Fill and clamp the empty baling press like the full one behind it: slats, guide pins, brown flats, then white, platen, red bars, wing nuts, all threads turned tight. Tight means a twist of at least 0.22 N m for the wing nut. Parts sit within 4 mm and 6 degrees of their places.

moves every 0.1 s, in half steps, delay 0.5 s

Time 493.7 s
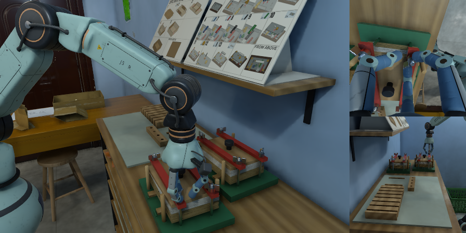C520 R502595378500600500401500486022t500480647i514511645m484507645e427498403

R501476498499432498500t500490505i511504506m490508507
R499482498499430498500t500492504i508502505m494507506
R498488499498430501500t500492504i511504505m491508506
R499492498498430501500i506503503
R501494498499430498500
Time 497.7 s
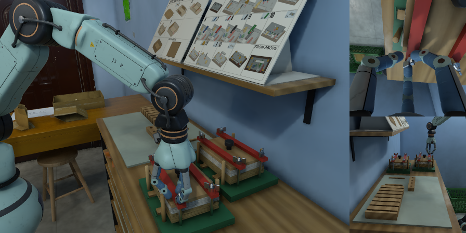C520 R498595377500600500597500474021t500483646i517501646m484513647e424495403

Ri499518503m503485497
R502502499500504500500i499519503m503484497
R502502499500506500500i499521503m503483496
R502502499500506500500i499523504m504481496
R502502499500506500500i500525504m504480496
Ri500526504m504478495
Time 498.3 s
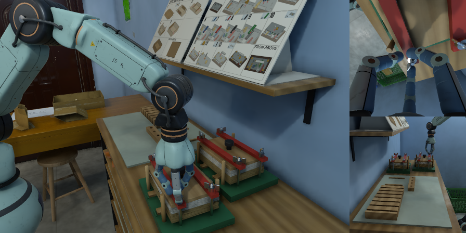C520 R498595378500600500587500450022t500483646i517497644m485517648e424495404

Ri500528504m505477494
Ri500530503m505476493
Ri500531504m505474493
R503502497i500532503m506473492
Ri500533503m506472491
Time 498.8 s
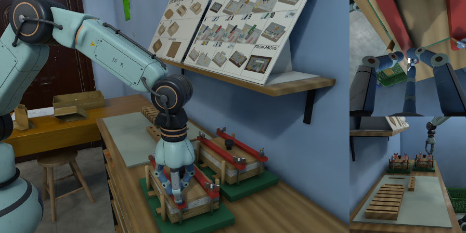C520 R498595378500600499585500448022t500483646i516497644m484518648e424495404

Ri500534503m507472490
Ri500535502m508473490
Ri500535502m508473489
Ri499535502m509472489
Ri499536502m509471489
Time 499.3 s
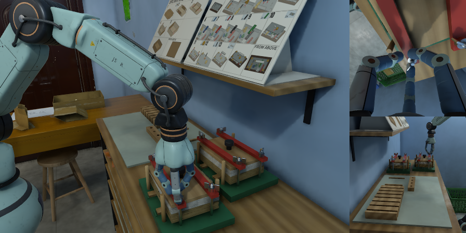C520 R498595378500600500585500448022t500483646i516500645m484515648e424495404

Ri499537502m509471488
R503502497500494500500t500496500i503540500m505472488
R503502495500466500500i503542500
R502502493501436502500i504542500
R504500493501412502500i504541500m504474488
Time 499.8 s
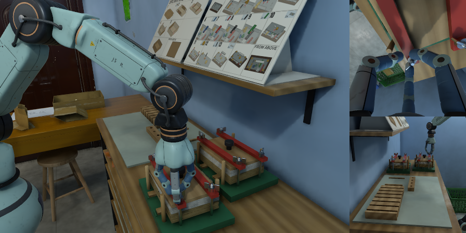C520 R498595378500600500585500448021t500483646i517502646m484513648e424495404

R506500490500396500500i502538499m504476489
R506498490500388500500i500533498m504480490
R501490498501400502500t500501500i501492500m504504501
R503466510500424500500t500511496i486468494m511513502
R504452530500444500500t500522489i472458482m522506493
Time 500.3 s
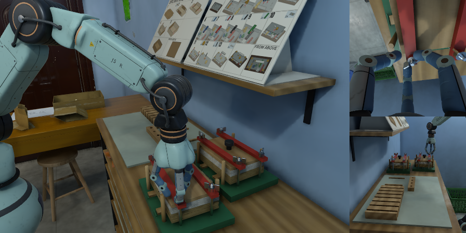C520 R498595377500600500600500490027t500479646i520514647m482505645e424495403

R506460561500442500500t500500501i502486500m498512506
R508476585501434502500t500494504i506498505m491509507
R509484595501428502500i509503506m494506505
R509490597500426500500i503501502m495503502
R509494595502428499500i499499501
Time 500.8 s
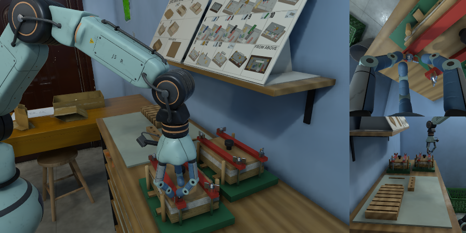C520 R499588381500600500570500571000t500490642i506507639m495500639e423494405

R507496595502430499500
R507502597502428499500i499499500
R507506597500428500500
R507510597501428502500
R507512589502434501500
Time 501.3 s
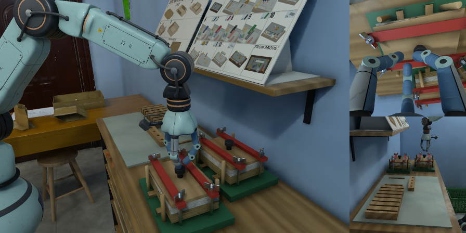C520 R501585404500600500517500599018t500483646i516509646m486508646e421491415

R506512571502446499500
R502510547502464499500
R502504522502484499500
hold
hold
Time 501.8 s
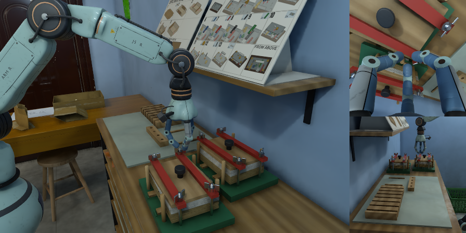C520 R504586430499600499452500588018t500483646i515508646m485508646e423494426

R495514491
R492530484
R494536487
R498532494500506500500
R497520497500540500500
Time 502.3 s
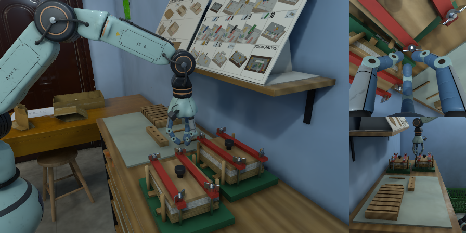C520 R504588436500600500438500578018t500483646i515508646m485508646e423495428

R495506495500576500500
R495504495498592501500
R493504498498594501500
R494502500499596498500i500504502
R494502502499590498500m501499500
